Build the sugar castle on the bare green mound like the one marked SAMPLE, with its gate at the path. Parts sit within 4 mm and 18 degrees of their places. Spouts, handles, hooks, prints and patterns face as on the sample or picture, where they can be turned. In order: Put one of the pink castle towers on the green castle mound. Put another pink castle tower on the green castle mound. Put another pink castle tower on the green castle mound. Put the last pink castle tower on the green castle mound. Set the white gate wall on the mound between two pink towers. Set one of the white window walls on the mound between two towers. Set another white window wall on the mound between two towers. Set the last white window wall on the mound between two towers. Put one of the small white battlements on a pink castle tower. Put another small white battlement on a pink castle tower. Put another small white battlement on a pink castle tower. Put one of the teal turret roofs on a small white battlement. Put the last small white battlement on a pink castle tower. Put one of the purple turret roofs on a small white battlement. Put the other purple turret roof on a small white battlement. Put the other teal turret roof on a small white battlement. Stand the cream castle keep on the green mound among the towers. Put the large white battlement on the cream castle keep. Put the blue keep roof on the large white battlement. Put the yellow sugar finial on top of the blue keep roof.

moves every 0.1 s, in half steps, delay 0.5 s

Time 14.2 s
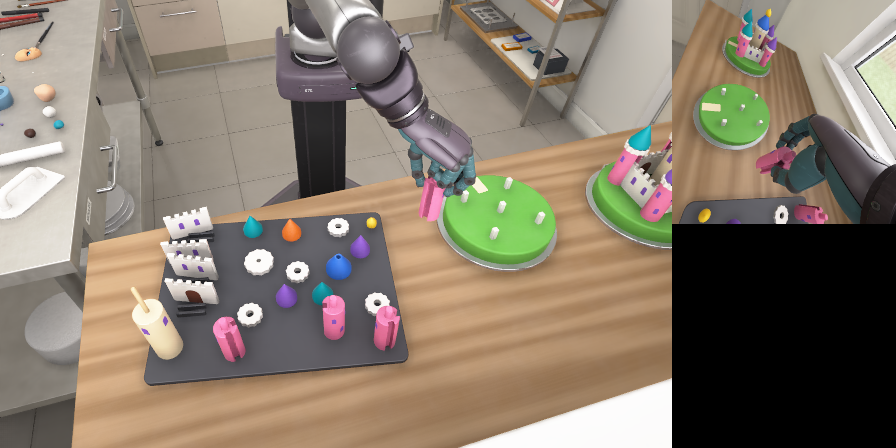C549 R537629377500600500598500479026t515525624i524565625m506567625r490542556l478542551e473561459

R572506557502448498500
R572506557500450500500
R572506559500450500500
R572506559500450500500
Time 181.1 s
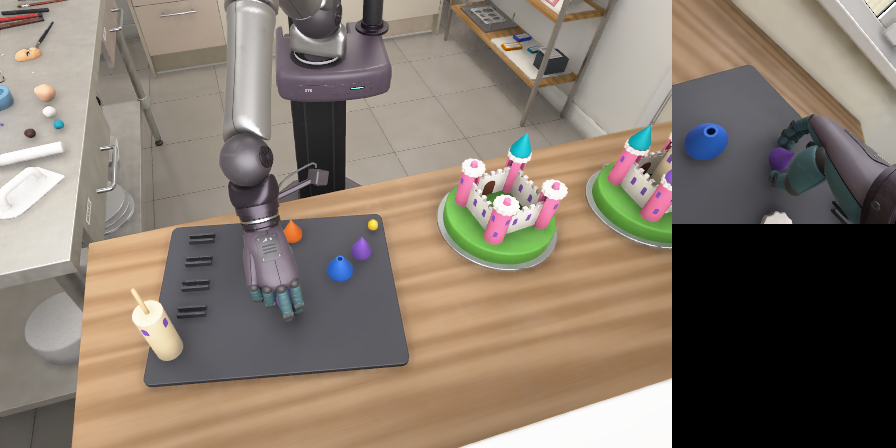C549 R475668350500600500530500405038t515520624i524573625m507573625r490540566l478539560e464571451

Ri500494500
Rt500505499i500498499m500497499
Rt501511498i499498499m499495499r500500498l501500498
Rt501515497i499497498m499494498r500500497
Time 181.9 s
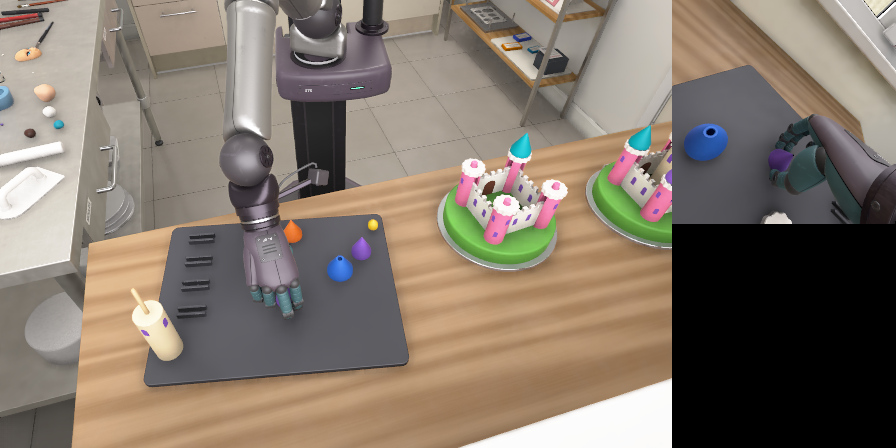C549 R475668350500600500530500405030t515521624i524566626m507568625r490540566l478539560e464571451

R543436517t500507499i499496499m500496499r500500497l500501498
R572432527r500501497l500500498
R595434533l500501498
R611440538r500501498l500501498
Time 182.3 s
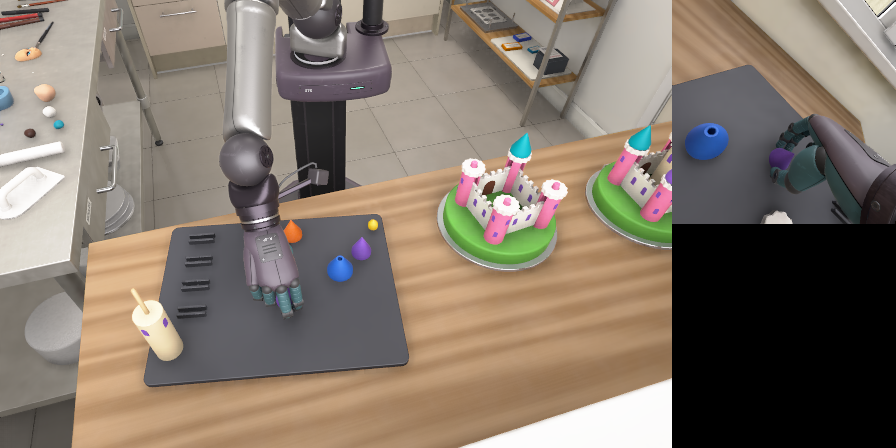C549 R475668350500600500530500405028t515524624i524566626m506568625r490540562l479539557e465570452

R621448541
R625452543
R628456545t500509498r500501499l500501499
R628456545
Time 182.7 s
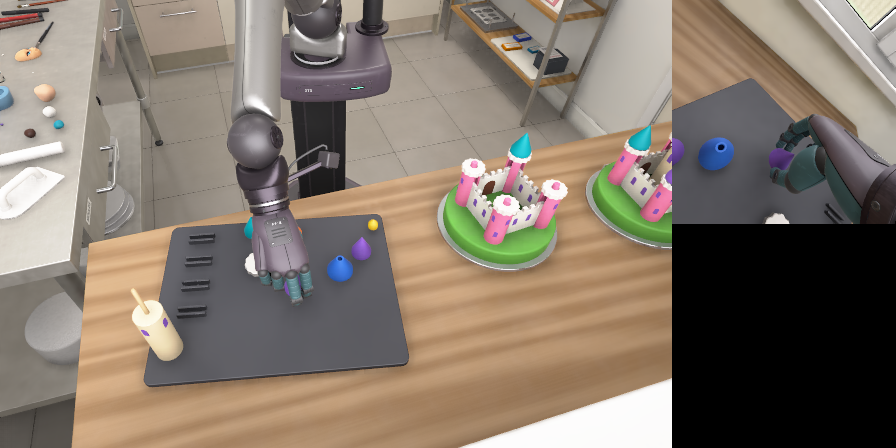C549 R483658352500600500530500405029t515523625i523566625m506567625r490541559l479540553e471563456

R628456545
R628456545
R628456545
R626456545e575486541
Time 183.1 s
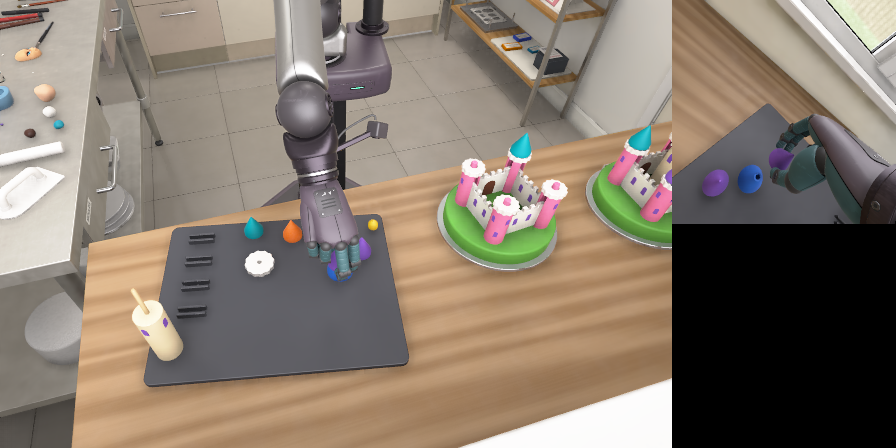C549 R502650358500600500530500405029t515523625i523566625m506567625r490541557l478541552e483557463

R626456545e571490539
R626456545
R628456545
R626456545
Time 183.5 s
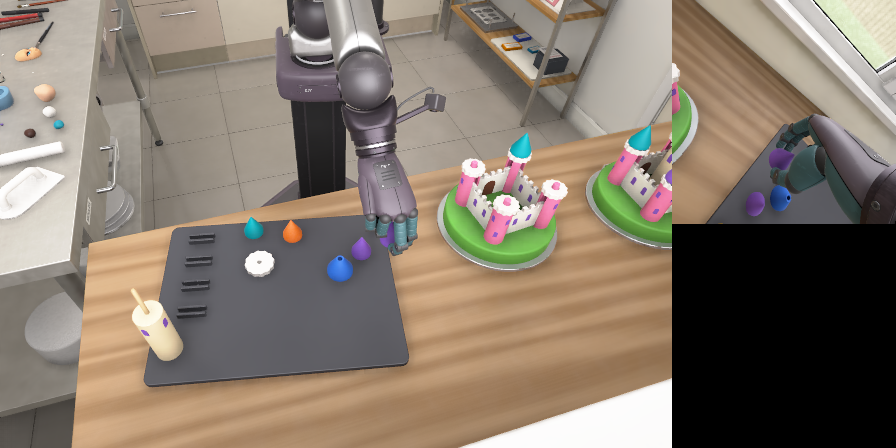C549 R523643365500600500530500405029t515523624i523566625m506568625r490542557l478542551e495553469

R628456545
R626460545
R626464545
R623474543
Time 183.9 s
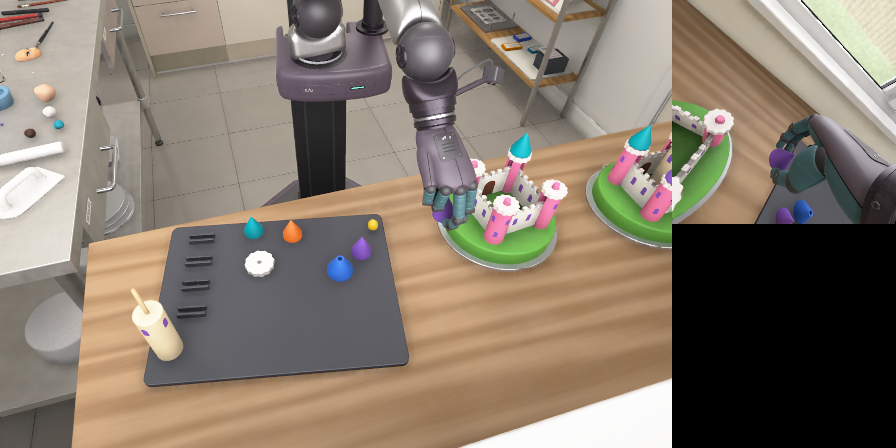C549 R544636371500600500530500405029t515523624i523566625m506568625r490542557l478542551e506552475

R617486542
R599510537
R576528529
R547538519
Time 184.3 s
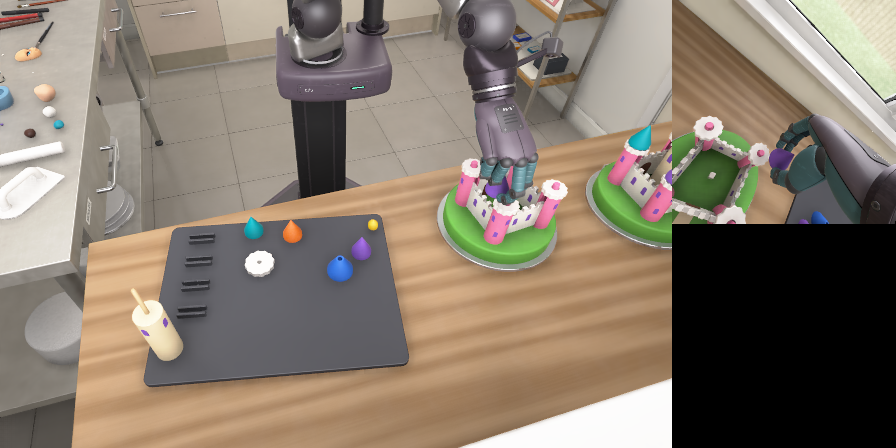C549 R565630378500600500530500405029t515523624i523566625m506568625r490542557l478542551e515553479

R525536510
R508522505
hold
hold
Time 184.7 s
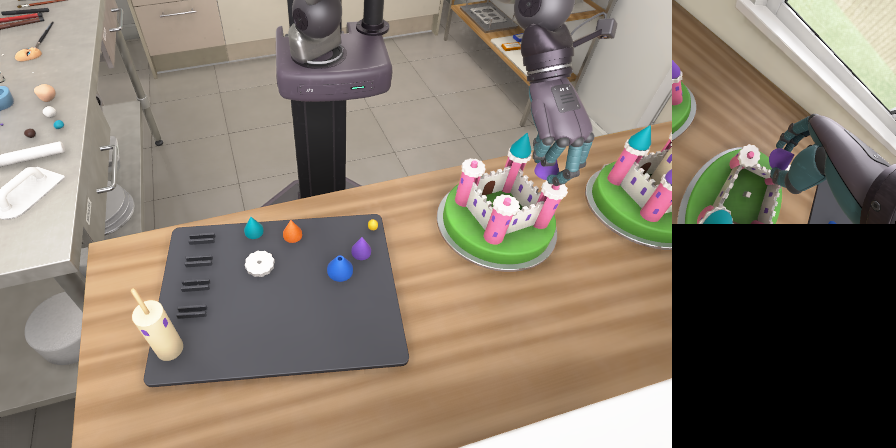C549 R582628383500600500530500405029t515523624i523566625m506568625r490542557l478542551e522555480

hold
hold
hold
hold
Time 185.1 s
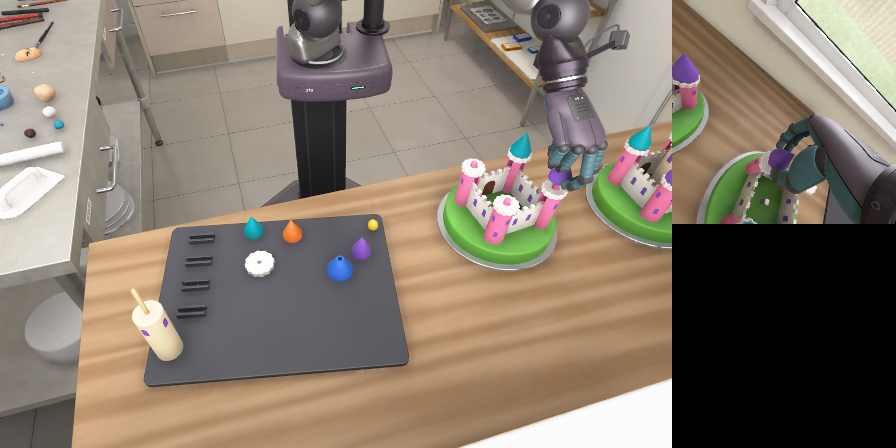C549 R588634385500600500530500405029t515523624i523566625m506568625r490542557l478542551e527558480

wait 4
R496498502
hold
hold
R496498500
hold
hold
hold
R498502502502500500500
R500508502
R500518502
R500524502
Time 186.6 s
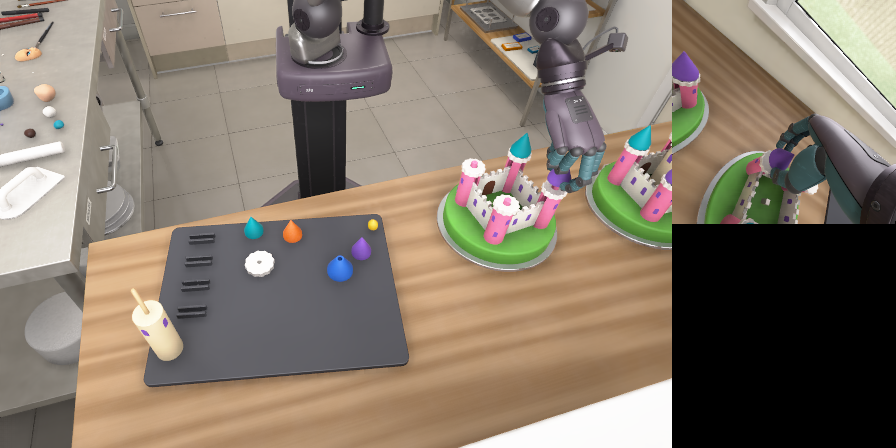C549 R588634385500600500530500405029t515523624i523566625m506568625r490542557l478542551e527558480

R498522502
R498516502
hold
hold
hold
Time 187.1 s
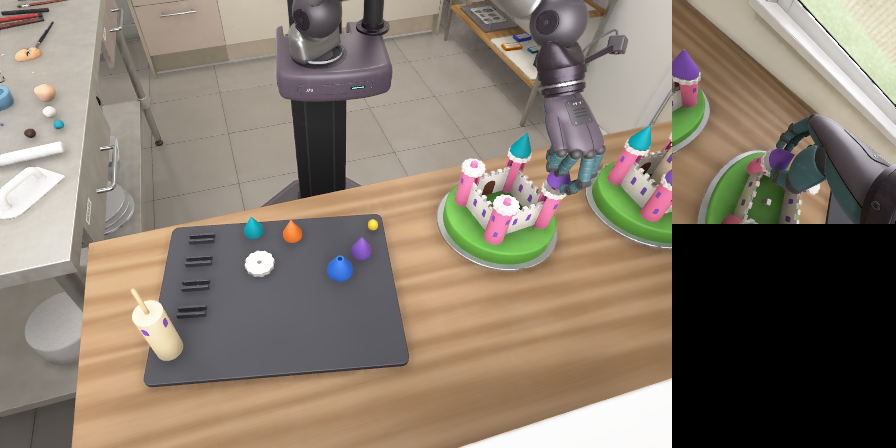C549 R589636385500600501530501405029t515523624i523566625m506568625r490542557l478542551e527559479

Rt500504499i500498499m500498499
Rt500501500i500501500m500500501
Rt500498500i500503500m500502500
Rt500496500i500504500m500505500
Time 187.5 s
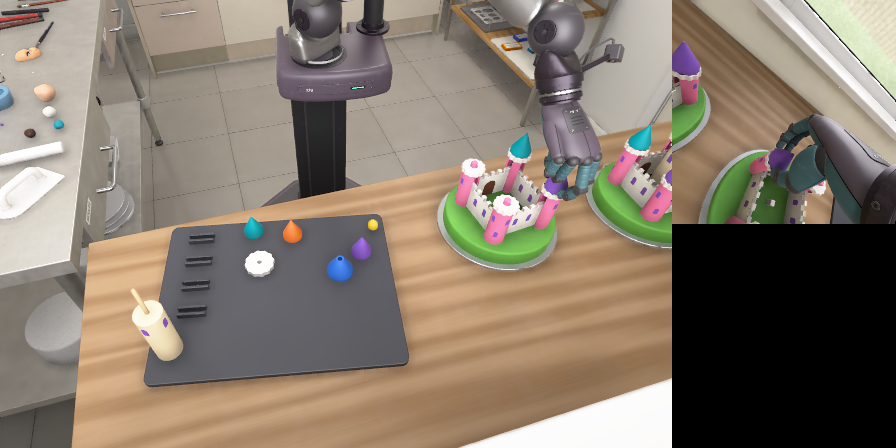C549 R589639385500600501530501405029t515523624i523566625m506567625r490542557l478542551e528559479

Rt500492500i500510500m500510500r500499502l500499501
Rt500494500m500508500r500500504l500498504
R498498502t500498500r500499504l500499503
Rl501499505
R498490502r500498504l501499504
R498474502l501499504
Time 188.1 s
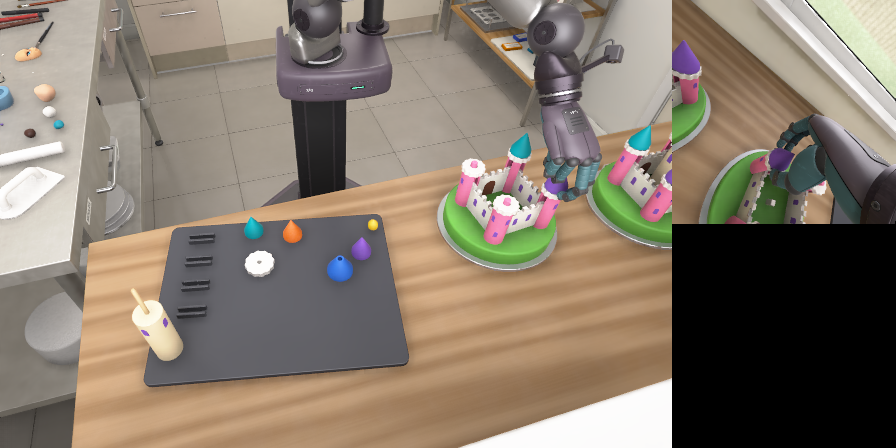C549 R589639385500600501530501405034t515520624i523569625m506570625r490542557l478542551e528559479

R496450502r500499503l500500502
R492426501500500500500
R470424498r500501501l500500501
R431442493r500501501
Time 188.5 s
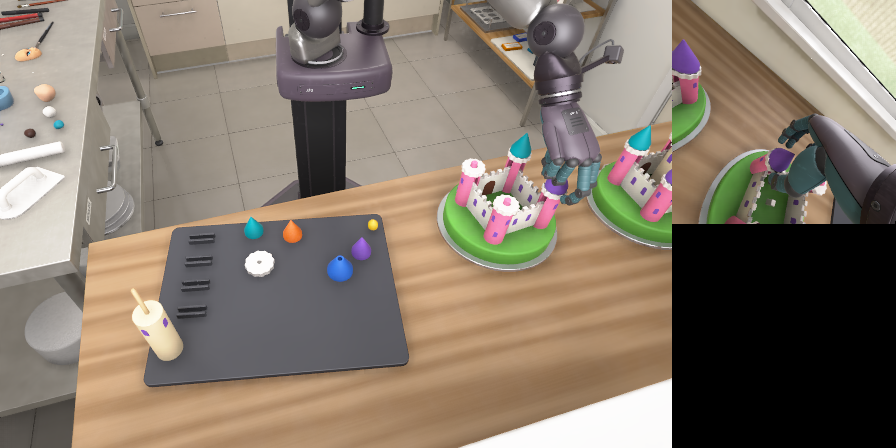C549 R589639385500600501530501405047t515516624i523577625m506578625r490541561l478540556e528559479

R395474487
R373504485
R366524483
R364538484
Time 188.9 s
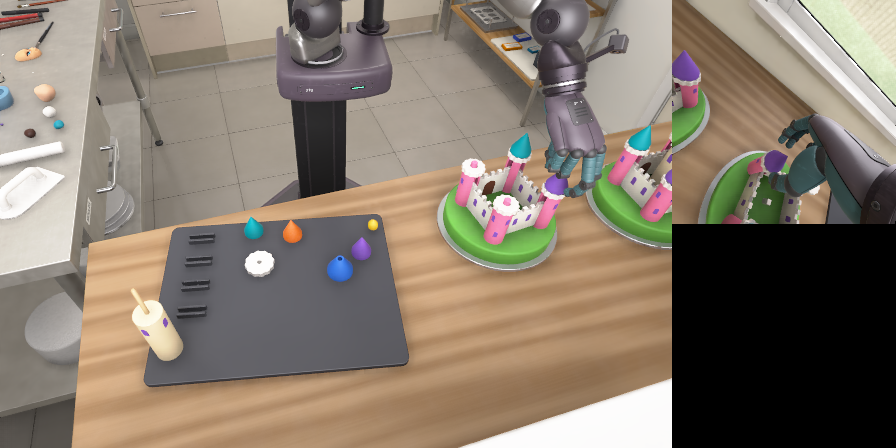C549 R588632385500600501530501405047t515516624i523577625m506578625r490539565l479539559e525557480

R364544484
R362546484
R364546484
R364546484498500500500
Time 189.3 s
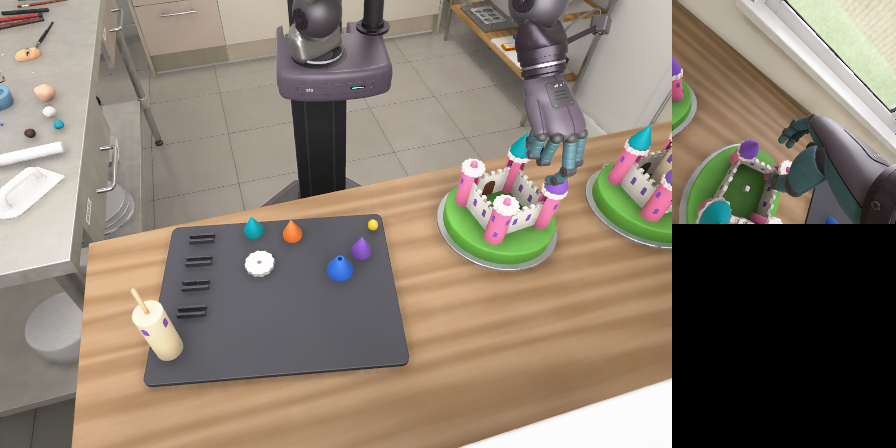C549 R572628383500600501530501405047t515516624i523577625m506578625r490540566l479539560e516552482

R365546486
R364548484
R366546483
R371546485
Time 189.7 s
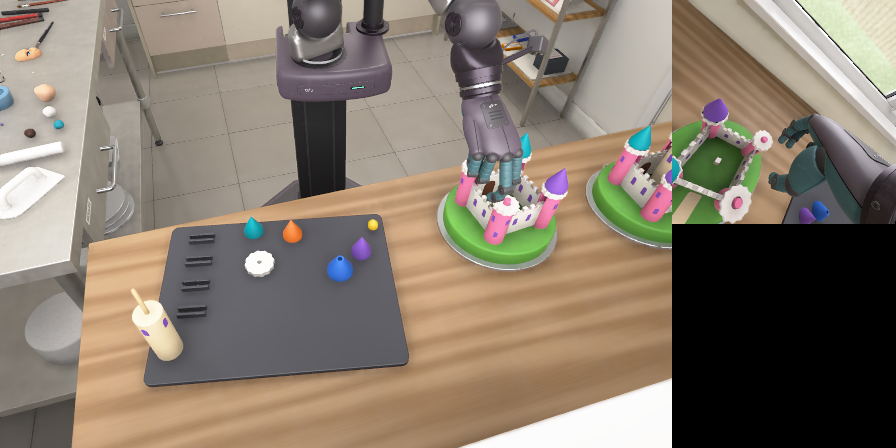C549 R551635381500600501530501405047t515516624i523577625m506578625r490540566l479539560e506549481

R383546486
R401544489
R425542493
R452536495498502498500
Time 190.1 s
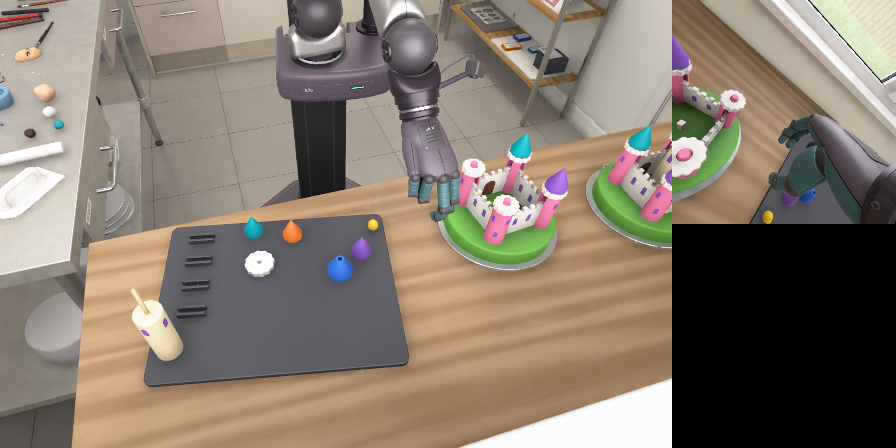C549 R529643378500600500530500405047t515516624i523577625m506578625r490540566l479539560e496548477

R472528500
hold
R494506500500500500500
hold
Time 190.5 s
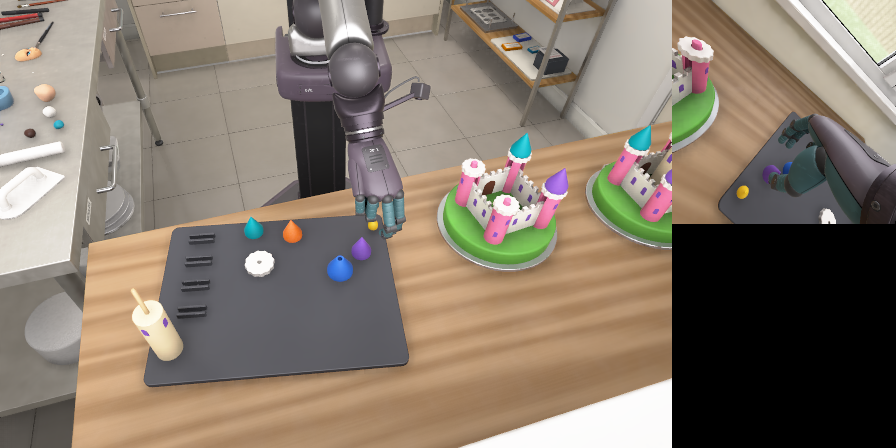C549 R511650376500600500530500405047t515516624i523577625m506578625r490540566l479539560e486550473

hold
hold
hold
hold
